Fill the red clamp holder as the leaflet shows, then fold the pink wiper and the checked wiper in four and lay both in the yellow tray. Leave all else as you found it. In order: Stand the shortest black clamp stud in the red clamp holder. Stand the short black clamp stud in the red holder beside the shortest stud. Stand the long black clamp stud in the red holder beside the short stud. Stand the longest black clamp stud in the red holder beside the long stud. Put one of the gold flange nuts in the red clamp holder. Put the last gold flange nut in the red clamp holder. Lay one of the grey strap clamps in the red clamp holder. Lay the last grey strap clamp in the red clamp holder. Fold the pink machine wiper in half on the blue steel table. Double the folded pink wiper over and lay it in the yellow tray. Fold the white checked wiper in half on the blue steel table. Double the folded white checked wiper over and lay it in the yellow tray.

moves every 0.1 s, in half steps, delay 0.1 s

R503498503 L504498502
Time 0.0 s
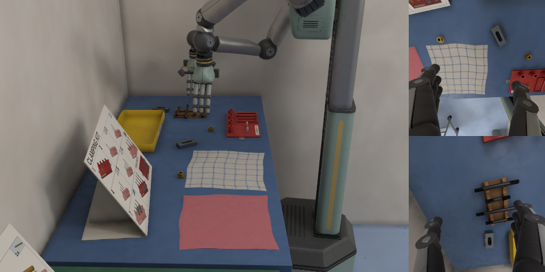C526 R481684766500600500484500401126t500425645i523574647m500574647r477574647e567646790 L493657646500600501516499599126t500576645i523426647m500426647r477426647e545538616

R514486501498500507500
R533466498496500517500
R550450493493500525500
R559440494491500529500 L504496502
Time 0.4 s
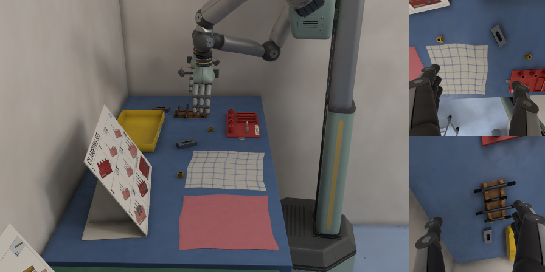C526 R485680765491600498484496401126t500425645i523574647m500574647r477574647e572649791 L493657646500600501516499599126t500576645i523426647m500426647r477426647e545538616

R561436494491500529500
R559438494493500525500
R549448495493500519500
R536462495493500514500
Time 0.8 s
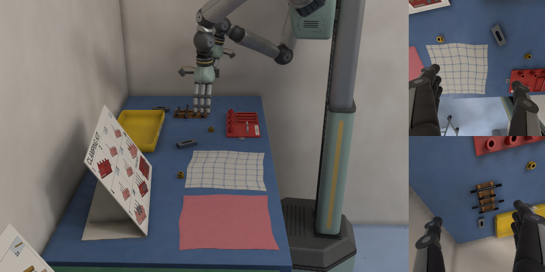C526 R497666764470595492486487402126t500425645i523574647m500574647r477574647e587655796 L494656646500600501516499599126t500576645i523426647m500426647r477426647e545538616

R524476497497500508500
R511488501
hold
hold
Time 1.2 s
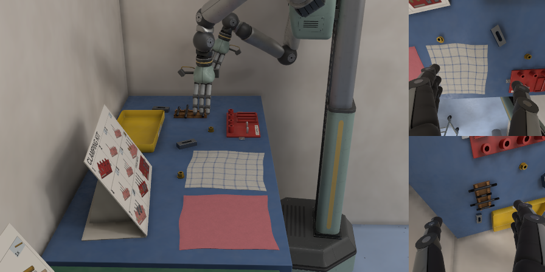C526 R501662763465593490486484402126t500425645i523574647m500574647r477574647e592656798 L493657646500600501516499599126t500576645i523426647m500426647r477426647e545538617

hold
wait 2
R504498505
hold
hold
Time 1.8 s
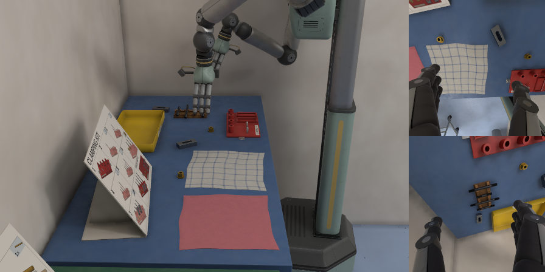C526 R501662763466593490486484402126t500425645i523574647m500574647r477574647e592656798 L494657646500600501516499599126t500576645i523426647m500426647r477426647e545538617

hold
Ri500503499r500503499
Ri500511495r500511495
Ri500517491r500517491
Ri500521487r500521487
Ri500517489r500517489
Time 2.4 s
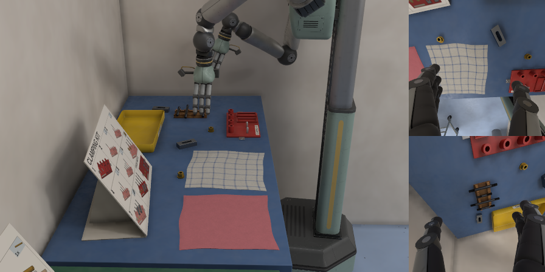C526 R501662763466593490486484402126t500425645i523586641m500574647r477586641e592656798 L493657646500600501516499599126t500576645i523426647m500426647r477426647e545538617

Ri500512492r500512492
Ri500508494r500508494
hold
hold
L498502510507486502500t500496500i500504500m500504500r500504500
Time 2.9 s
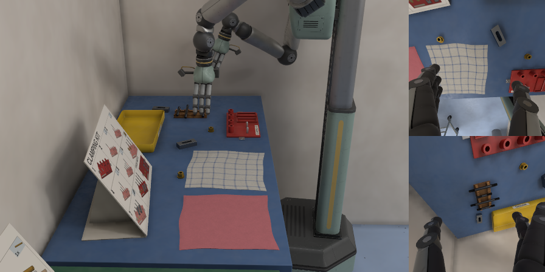C526 R501662763466593490486484402126t500424645i523602630m500574647r477602630e592656798 L493657646500600501516499599126t500576645i523426647m500426647r477426647e545538617

L494512521520466504500t500493500i500508500m500508500r500508500
L492516528528452505500t500490500i500510500m500510500r500510500
L490514528531448505500t500489500i500510500m500510500r500510500
L487512527531448502500t500491500i500510500m500510500r500510500
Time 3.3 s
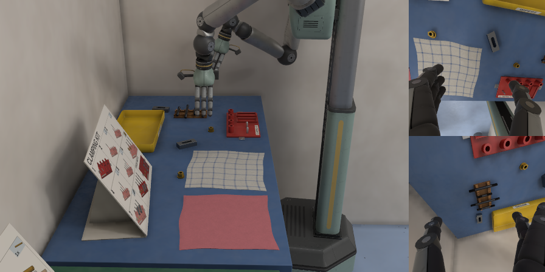C526 R501662763466593490486484402126t500424645i523603629m500574647r477603629e592656798 L492659650497599513494487599117t500569645i523434647m500434647r477434647e549544612

L487512527533450501500t500492500i500511500m500511500r500511500
L488514529531450499500t500494500i500511500m500511500r500511500
L487514527531448499500t500494500i500511500m500511500r500511500
L487514527533450501500t500493500i500511500m500511500r500511500
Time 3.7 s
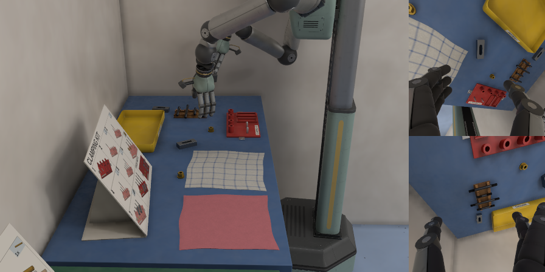C526 R501662763466593490486484402126t500424645i523603629m500574647r477603629e592656798 L488662656487593533458465583095t500559646i523446647m500446647r477446647e557557604

L487514527533450501500t500492499i500511500m500511500r500511500
L488516526534450499500t500491499i500512500m500512500r500512500
L488516526534450499500t500491500i500511500m500511500r500511500
L490514525531450499500t500490500i500505500m500505500r500505500e543564494
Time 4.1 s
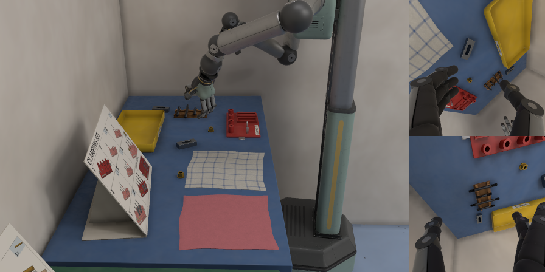C526 R501662763466593490486484402126t500424645i523603629m500574647r477603629e592656798 L484666662472583548431448550074t500552645i523459647m500459647r477459647e567572600

L490514525531450499500t500490500i500504500m500504500r500504500e544562499
L490512525533450498500t500490500
L490510525531450496500t500495500i500501500m500501500r500501500
L490510522530450495500t500494499i500505499m500505499r500505499
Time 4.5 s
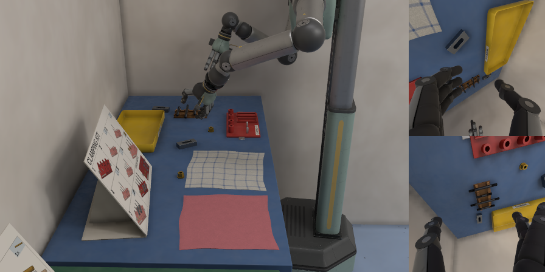C526 R501662763466593490486484402126t500424645i523603629m500574647r477603629e592656798 L481669667454571553419442507058t500541645i523466647m500466647r477466647e577586600

L490508522532448494500t500499500i500501500m500501500r500501500
L491504524532450494500t500496500
L491504526532450494500t500493499i500502500m500502500r500502500
L492502528532450491500t500487498i500506499m500506499r500506499
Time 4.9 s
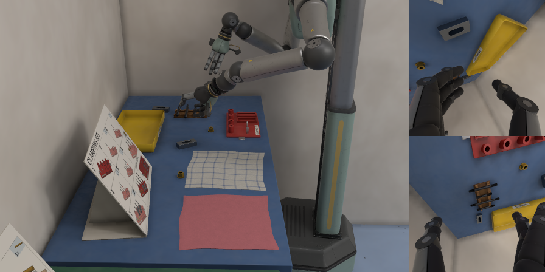C526 R501662763466593490486484402126t500424645i523603629m500574647r477603629e592656798 L478671671438562548422450463052t500538645i523468647m500468647r477468647e587602603

L492498531530450489500t500499500i500499500m500499500r500499500
L491496529530452489500
L490496528530450489500
L490494525530452489500
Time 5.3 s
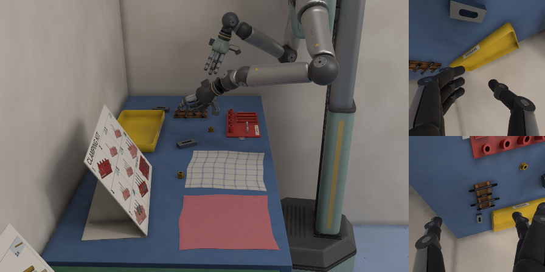C526 R501662763466593490486484402126t500424645i523603629m500574647r477603629e592656798 L475671677426557536440470426045t500532644i523469647m500469647r477469647e593617611

L489492523529452488500
L489490523529450488500
L490490522528450486500
L493490525529452485500
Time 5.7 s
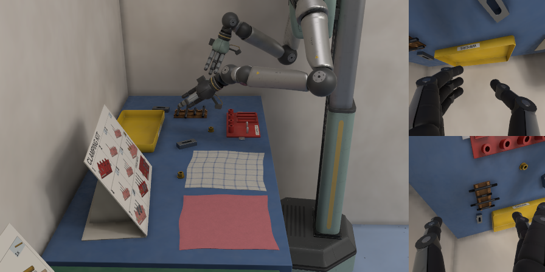C526 R501662763466593490486484402126t500424645i523603629m500574647r477603629e592656798 L472670681421557521471494404049t500534645i523467647m500467647r477467647e595631623

L491488526531452484500
L492486528531452484500
L494482529532452485500
L494480527534454484500
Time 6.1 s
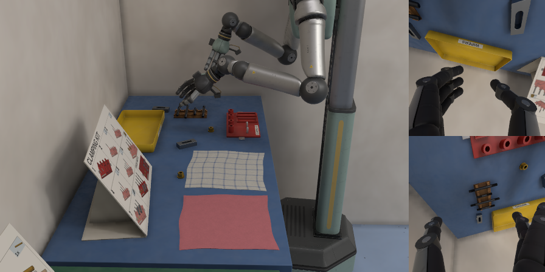C526 R501662763466593490486484402126t500424645i523603629m500574647r477603629e592656798 L470668686423564506508519402049t500534645i523467647m500467647r477467647e591644638

L493478525535456485500
L492478521538458488500
R503498500 L490480516539458490500
L491482514540458489500
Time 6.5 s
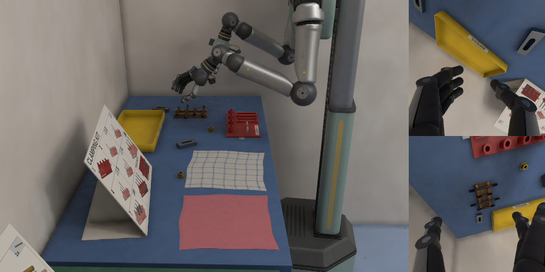C526 R501662763466593490486484402126t500424645i523603629m500574647r477603629e592656798 L468664691430572500543541420049t500534645i523467647m500467647r477467647e587653658

L489484512540458489500
L490490516542460487500
L493492519542462487500
L499494517530472489500
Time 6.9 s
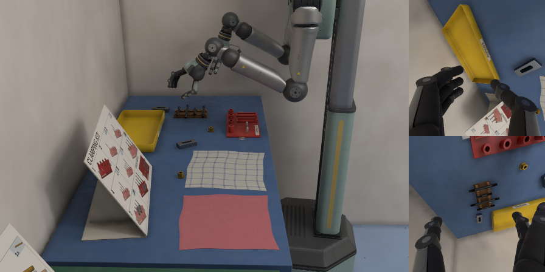C526 R501662763466593490486484402126t500424645i523603629m500574647r477603629e592656798 L465662694437578503568557453049t500534645i523467647m500467647r477467647e582657680

L502496509512488495500
hold
hold
L502498499
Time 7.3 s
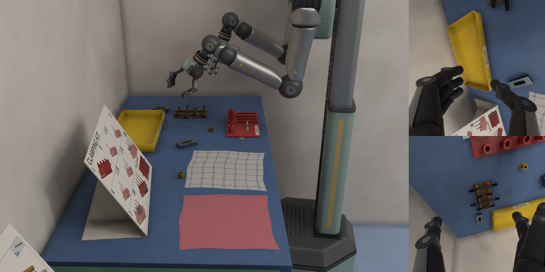C526 R501662763466593490486484402126t500424645i523603629m500574647r477603629e592656798 L465661696440580506575559470049t500534645i523467647m500467647r477467647e580657687

hold
L501496502
hold
L503496500
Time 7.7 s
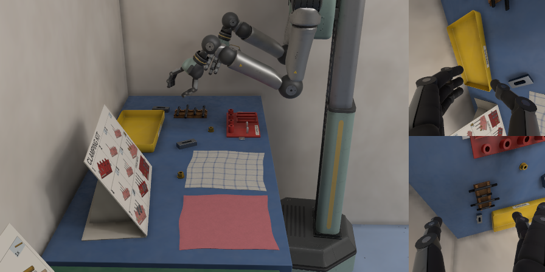C526 R501662763466593490486484402126t500424645i523603629m500574647r477603629e592656798 L465661696440580506575559470049t500534645i523467647m500467647r477467647e580657687

hold
hold
hold
B500503498
B499511494
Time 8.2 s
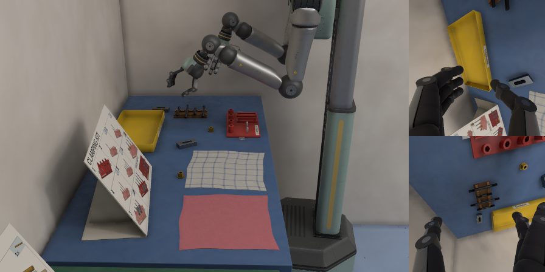C526 R501662763466593490486484402126t500424645i523603629m500574647r477603629e592656798 L465661696440580506575559470049t500534645i523467647m500467647r477467647e580657687

B498522489
B498533484
L501500489503500500500 B497543479
B497551475
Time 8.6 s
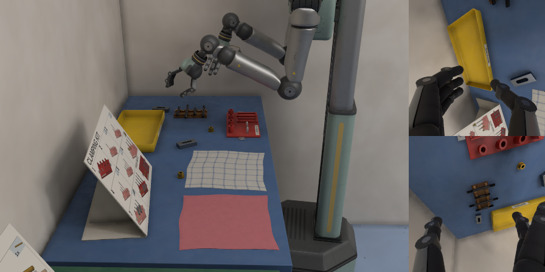C526 R501662759465593490483483403126t500424645i523603629m500574647r477603629e593656790 L463661693440580507574559467049t500534645i523467647m500467647r477467647e577657679

L502500496 B497557473
B497561471
B496562469
B496562469
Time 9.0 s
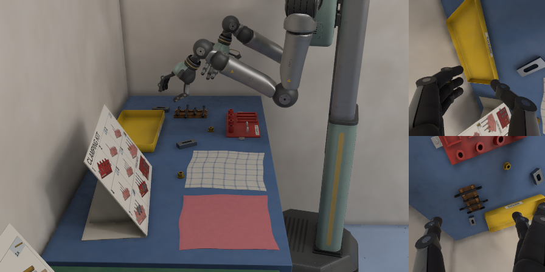C526 R500662743465593493475484404126t500424645i523603629m500574647r477603629e594656768 L457661681441580513571559462049t500534645i523467647m500467647r477467647e570657659

B497560470
B497555473
B497550475
B497542479
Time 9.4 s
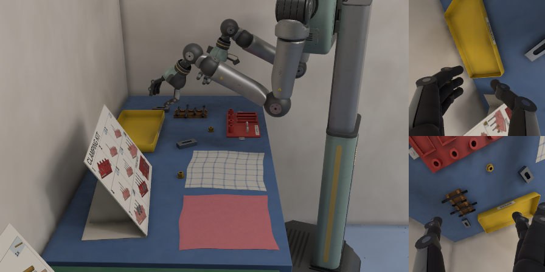C526 R497662727464593497467484407126t500424645i523603629m500574647r477603629e594656743 L448661669443580519568559456049t500534645i523467647m500467647r477467647e559657638

B498533484
B498522489
B499511494
hold
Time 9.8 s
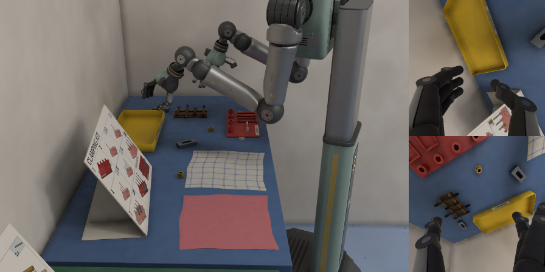C526 R495662718464593499462484409126t500424645i523603629m500574647r477603629e593656729 L443661662444580522565559453049t500534645i523467647m500467647r477467647e552657625

hold
hold
hold
hold
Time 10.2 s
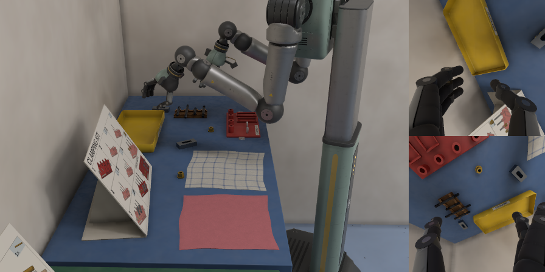C526 R495662719464593499461484409126t500424645i523603629m500574647r477603629e593656729 L443661663444580522565559452049t500534645i523467647m500467647r477467647e552657625

hold
hold
hold
R503500503500504500500
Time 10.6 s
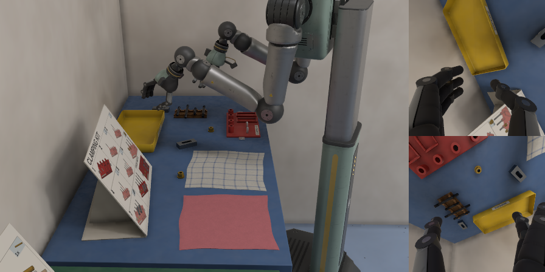C526 R495662718464593499462484409126t500424645i523603629m500574647r477603629e592656729 L443661663444580522565559452049t500534645i523467647m500467647r477467647e552657625

R499504508495524497500t500504500m500496500
R498508515490548495500t500507500m500493500
R496512520489558496500t500510500m500490500
R498512523489560496500t500511500m500490500
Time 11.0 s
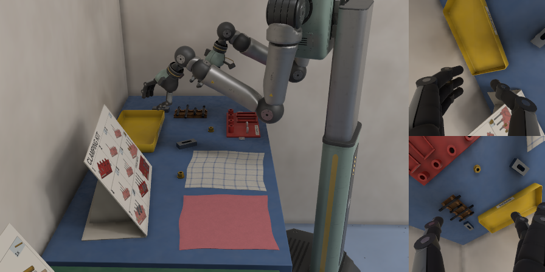C526 R495663720466594502445482418124t500428645i523603629m500570647r477603629e591655733 L443661663444580522565559452049t500534645i523467647m500467647r477467647e552657625

R498512523490560498500t500509500m500490500
R497514524490560498500t500508499m500489499
R495518525490558498500t500506499m500489499
R493518525490560498500t500506500m500489500
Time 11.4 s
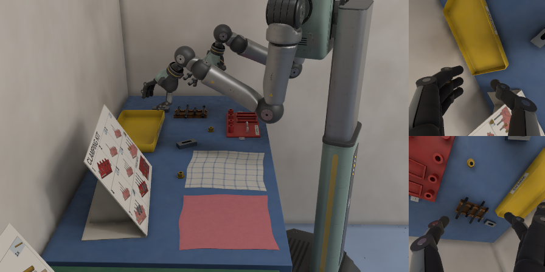C526 R494666726471595509415478452100t500439646i523603629m500557647r477603629e588653741 L443661663444580522565559452049t500534645i523467647m500467647r477467647e552657625

R493520525490560498500t500507500m500490500
R492522521490558498500t500508500m500489500
R489524521490558498500t500509500m500488500
R489524521492558497500t500509500m500488500
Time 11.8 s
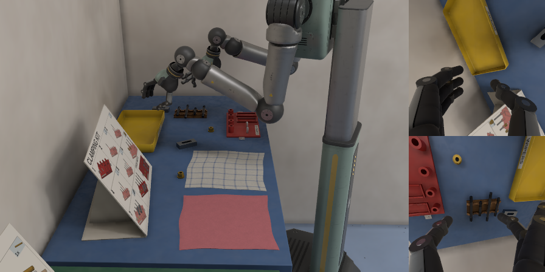C526 R492671731478597513402478497080t500446645i523603629m500544646r477603629e584651746 L443661663444580522565559452049t500534645i523467647m500467647r477467647e552657625

R486524520492558497500t500509500m500488500
R482526521492558497500t500509500m500488500
R479526524492560497500t500508500m500488500
R480526526492560497500t500508500m500488500
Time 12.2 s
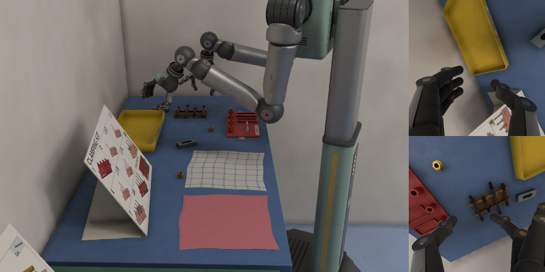C526 R488677736487598514411482541057t500455645i523603629m500530647r477603629e578649747 L443661663444580522565559452049t500534645i523467647m500467647r477467647e552657625

R480524526490558495500t500510500m500495500
R480524526492558494500t500511500m500495500
R479524524492558494500t500512500m500497500
R480524523492558494500t500512499
